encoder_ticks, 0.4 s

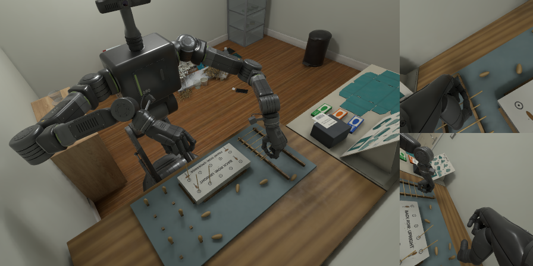R joints 99 53 -80 120 -115 59 -146, 490 -120 297, 33 5 -94, 74 61 29, 19, tips 16 23 106, 17 70 107, 6 44 74, -10 40 66, -21 39 59. L joints 58 44 -55 87 58 -70 38, 562 226 68, -17 -19 -97, -99 4 16, 0, tips 18 -40 105, 19 -52 107, 7 -44 65, -10 -40 59, -22 -40 53. Torso joints 303. Base. Camera 929 -308 878, -59 35 -72, 60 80 -10
3172,2654,1138,3417,741,2720,386,19,16,23,106,17,70,107,6,44,74,-10,40,66,-21,39,59,2711,2543,1425,3043,2713,1250,2477,0,18,-40,105,19,-52,107,7,-44,65,-10,-40,59,-22,-40,53,303,0,0,2048

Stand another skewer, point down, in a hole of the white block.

3172,2653,1138,3417,742,2721,386,20,16,23,106,16,70,107,6,44,74,-10,40,65,-21,39,59,2659,2580,1498,3142,2843,1322,2546,0,18,-43,104,19,-49,105,7,-45,64,-10,-42,58,-21,-41,53,302,0,0,2048
